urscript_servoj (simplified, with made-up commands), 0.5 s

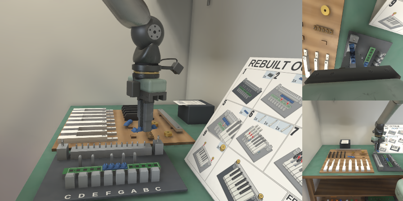R joints 71 24 -3 112 2 44 -5, 167 -450 87, 0 0 -100, -94 -33 0, 14. Torso joints 520. Base. Camera -345 -347 262, 95 -22 -21, -21 -98 4
servoj([1.2444, 0.4192, -0.0610, 1.9510, 0.0339, 0.7703, -0.0891])
rq_move(222)
set_torso([0.520])
set_base([0.000, 0.000, 0.0000])

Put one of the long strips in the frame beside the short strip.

servoj([1.3465, 0.4183, -0.1361, 2.0686, 0.0815, 0.6631, 0.0497])
rq_move(226)
set_base([0.000, 0.000, -0.0001])
